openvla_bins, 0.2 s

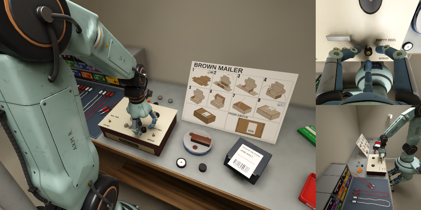R -62 93 691, 9 76 64, 57 49 -66, 40, tips 0 -28 146, 24 14 146, -25 14 147. Base. Camera 1454, -8 -75 -65

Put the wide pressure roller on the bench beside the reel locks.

128 131 131 128 128 128 72 128 128 128 128 128 128 128 128 128 128 128 128
